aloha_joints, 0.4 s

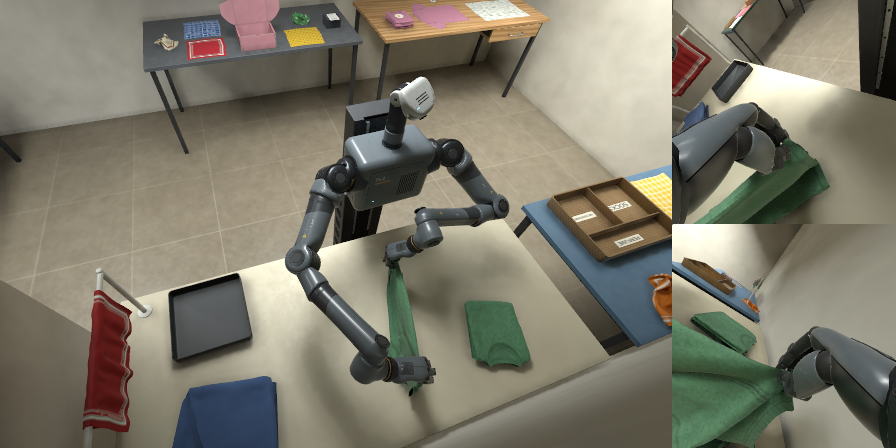R joints 50 49 -38 71 119 -56 -62, 689 -148 187, 16 43 -89, 31 83 46, 0, tips 17 46 120, 24 58 124, 6 57 124, -13 52 121. L joints 40 42 -61 140 68 -78 -18, 293 -31 138, 5 12 -99, 37 92 13, 0, tips 18 -48 119, 25 -62 125, 6 -60 125, -13 -54 121. Torso joints 688. Base. Camera 804 -507 1252, -54 23 -81, 34 94 4
[0.697, 0.734, -1.062, 2.439, 1.180, -1.364, -0.321, 0.00, 0.018, -0.048, 0.119, 0.025, -0.062, 0.125, 0.006, -0.060, 0.125, -0.013, -0.054, 0.121, 0.873, 0.850, -0.655, 1.244, 2.070, -0.976, -1.091, 0.00, 0.017, 0.046, 0.120, 0.024, 0.058, 0.124, 0.006, 0.057, 0.124, -0.013, 0.052, 0.121, 0.688, 0.000, 0.000, 0.000]

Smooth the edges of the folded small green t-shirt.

[0.709, 0.704, -1.095, 2.426, 1.146, -1.373, -0.296, 0.00, 0.022, -0.073, 0.105, 0.023, -0.037, 0.114, 0.006, -0.048, 0.119, -0.013, -0.054, 0.121, 0.840, 0.870, -0.631, 1.245, 2.085, -0.996, -1.122, 0.00, 0.022, 0.073, 0.104, 0.022, 0.036, 0.114, 0.006, 0.046, 0.119, -0.013, 0.052, 0.121, 0.688, 0.000, 0.000, 0.000]
